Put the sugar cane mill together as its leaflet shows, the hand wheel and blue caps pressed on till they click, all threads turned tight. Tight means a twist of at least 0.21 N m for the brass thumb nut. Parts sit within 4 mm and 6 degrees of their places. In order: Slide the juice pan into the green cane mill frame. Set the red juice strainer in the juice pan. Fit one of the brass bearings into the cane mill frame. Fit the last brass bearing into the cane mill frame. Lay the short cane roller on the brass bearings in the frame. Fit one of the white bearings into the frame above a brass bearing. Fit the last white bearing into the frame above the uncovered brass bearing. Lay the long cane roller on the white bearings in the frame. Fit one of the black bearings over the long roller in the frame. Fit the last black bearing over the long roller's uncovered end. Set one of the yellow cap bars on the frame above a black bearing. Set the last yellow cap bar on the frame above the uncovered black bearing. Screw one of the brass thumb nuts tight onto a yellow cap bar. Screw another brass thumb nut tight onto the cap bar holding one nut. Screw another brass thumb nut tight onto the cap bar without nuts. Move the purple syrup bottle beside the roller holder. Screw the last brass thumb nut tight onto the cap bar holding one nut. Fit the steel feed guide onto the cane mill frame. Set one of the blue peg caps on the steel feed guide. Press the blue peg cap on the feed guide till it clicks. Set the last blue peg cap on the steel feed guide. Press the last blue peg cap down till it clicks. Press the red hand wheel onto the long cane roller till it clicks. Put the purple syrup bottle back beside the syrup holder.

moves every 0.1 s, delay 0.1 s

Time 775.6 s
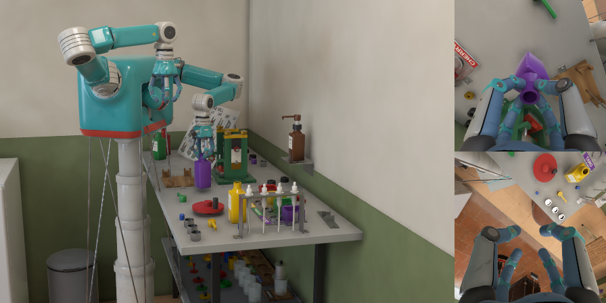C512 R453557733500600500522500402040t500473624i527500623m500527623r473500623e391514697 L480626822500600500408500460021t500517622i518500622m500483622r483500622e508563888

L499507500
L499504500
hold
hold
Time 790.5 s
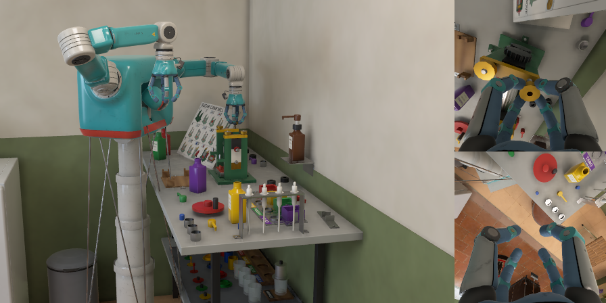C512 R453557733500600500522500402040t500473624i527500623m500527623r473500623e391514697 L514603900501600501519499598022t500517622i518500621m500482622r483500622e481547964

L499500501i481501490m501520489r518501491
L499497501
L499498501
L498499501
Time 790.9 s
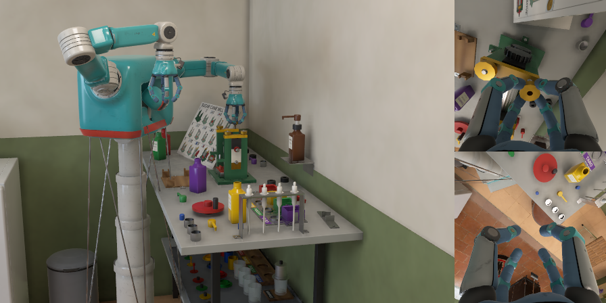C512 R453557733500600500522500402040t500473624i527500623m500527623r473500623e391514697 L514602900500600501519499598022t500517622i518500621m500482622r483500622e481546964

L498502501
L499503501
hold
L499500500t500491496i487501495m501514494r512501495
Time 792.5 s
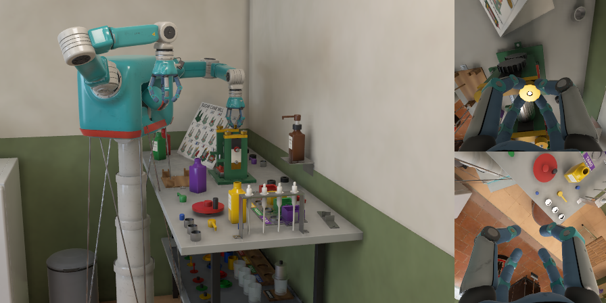C512 R453557733500600500522500402040t500473624i527500623m500527623r473500623e391514697 L513606900500600501580499560022t500517622i518500622m500482622r483500622e481548965

L499501501500558500500i479501489r519501490
L499501501500557500500
L499501501500558501500
L499501501500557501500e500496501
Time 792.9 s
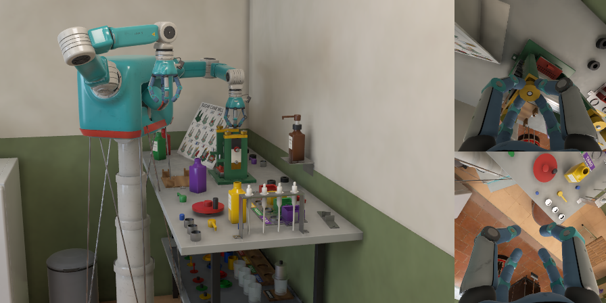C512 R453557733500600500522500402040t500473624i527500623m500527623r473500623e391514697 L513606900501600501598499481022t500517622i518500622m500482622r483500622e481548965

L499501501500557500500
L499501501500558500500
L499501501500558500500
L499501501500557500500
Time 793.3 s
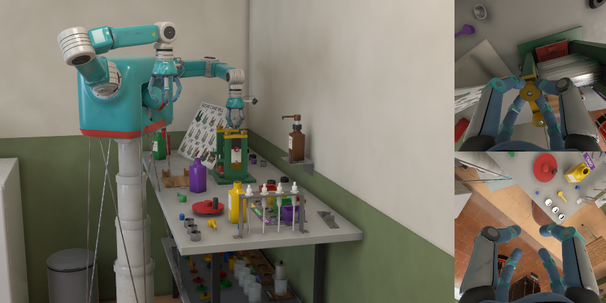C512 R453557733500600500522500402040t500473624i527500623m500527623r473500623e391514697 L513606900500600501551501414022t500517622i518500622m500482622r483500622e481547965

L499501501500558500500
L500501501500558500500
L500501501500558500500
L500501501500557500500
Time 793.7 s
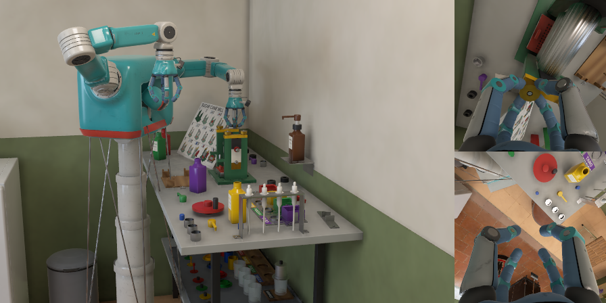C512 R453557733500600500522500402040t500473624i527500623m500527623r473500623e391514697 L513606900500600501471501404022t500517622i518500622m500482622r483500622e481547965

L500501501500557500500
L500501501500558500500
L500501501500558500500e501498499
L500501500500557500500
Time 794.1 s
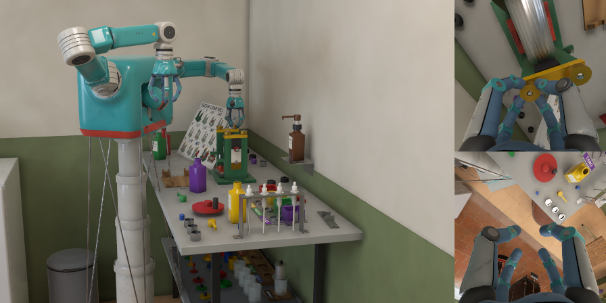C512 R453557733500600500522500402040t500473624i527500623m500527623r473500623e391514697 L513606900501600501409501458022t500517622i518500622m500482622r483500622e481546965

L500501500500557501500
L500501500500558501500
L499501500500558500500
L499501500500558500500
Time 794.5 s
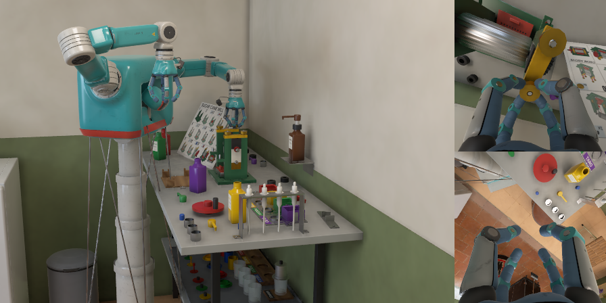C512 R453557733500600500522500402040t500473624i527500623m500527623r473500623e391514697 L513606900500600501408500538022t500517622i518500622m500482622r483500622e481546965

L499501500500554500500
L499501500500534500500
L499501500500513500500
hold
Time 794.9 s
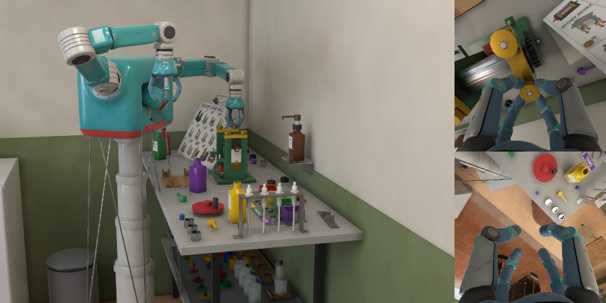C512 R453557733500600500522500402040t500473624i527500623m500527623r473500623e391514697 L513606900501600501446500584022t500517622i518500622m500482622r483500622e481546965

hold
Lt500489494i484501492m500517492r515501493
Lt500496498i494500498m500506498r505500498
L499501500500500501500t500501500i501500500m500499500r499500500
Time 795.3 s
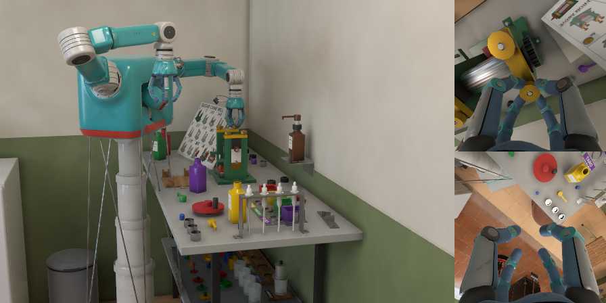C512 R453557733500600500522500402040t500473624i527500623m500527623r473500623e391514697 L513606900501600501446500584022t500518622i518500622m500482622r483500622e481546965

Lt500502500i502500500m500498500r498500500
L499501500500499500500t500503500i503500500m500497500r497500500
L499500501500495500500t500504500i504500500m500496500r496500500
L499499501500477500500t500506500i506500500m500494500r493500500
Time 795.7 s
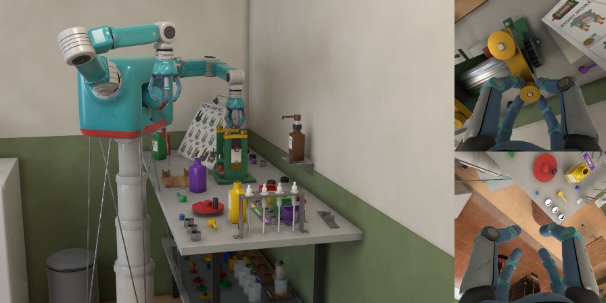C512 R453557733500600500522500402040t500473624i527500623m500527623r473500623e391514697 L513607900500600501445499583028t500520622i521500622m500479622r480500622e481546965

L500498500500456499500t500505501i505500501e501498500
L500498500500446499500t500504501i504500501r496500501
L500498500500445500500m500498501r498500501
L499498500500444500500
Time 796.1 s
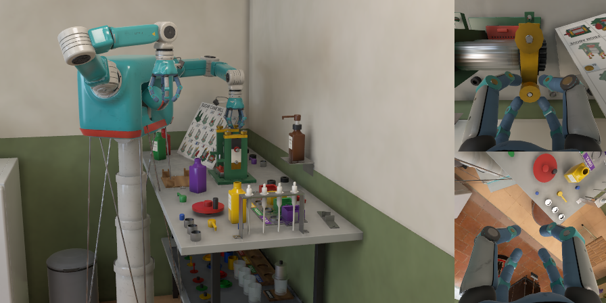C512 R453557733500600500522500402040t500473624i527500623m500527623r473500623e391514696 L513607900501600501406500534039t500526623i526500623m500474622r474500623e481546965

L499498500500444500500t500501500
L499499500500444500500
L499499500500443500500
L500499501500444499500
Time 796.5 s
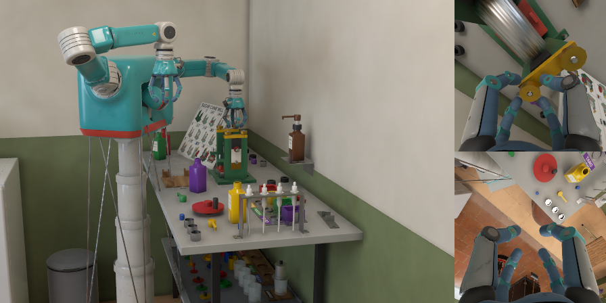C512 R453557733500600500522500402040t500473624i527500623m500527623r473500623e391514696 L513607900500600501411501454041t500527623i527500623m500473623r473500623e481547965

L500498500500444499500e500497501
L499498500500444500500
L499498500500443500500
L499499500500443500500
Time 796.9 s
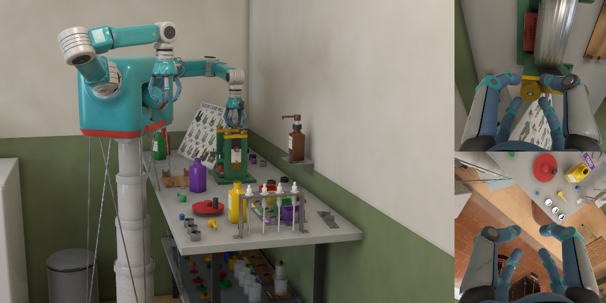C512 R453557733500600500522500402040t500473624i527500623m500527623r473500623e391514697 L513607900500600501475501403041t500527623i527500623m500473623r473500623e481546965

L499499500500443500500
L500499501500443500500
L500498500500444499500
L499498500500444499500
